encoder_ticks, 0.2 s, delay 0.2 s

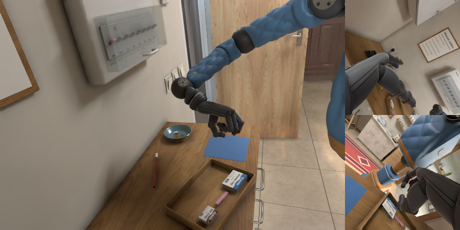R joints 4 69 -23 93 -60 93 50, 266 -384 1018, 0 38 -92, -63 72 29, 9, tips 17 29 107, 25 64 109, 6 44 75, -13 40 67. L joints 1 26 -24 113 89 -24 38, 425 47 1152, 1 -99 11, -99 1 13, 96, tips 17 13 122, 29 -106 124, 6 -107 125, -18 -107 121. Torso joints 546. Camera 642 152 1436, -31 -84 -44, -90 41 -15
2098,2836,1789,3103,1368,3110,2617,9,17,29,107,25,64,109,6,44,75,-13,40,67,2064,2346,1777,3336,3065,1773,2476,96,17,13,122,29,-106,124,6,-107,125,-18,-107,121,546

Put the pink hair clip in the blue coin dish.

2201,2679,1716,2971,1355,3109,2756,9,17,29,108,26,64,109,6,44,75,-13,40,67,2064,2346,1777,3336,3065,1773,2475,96,17,13,122,29,-106,124,6,-107,125,-18,-107,121,546
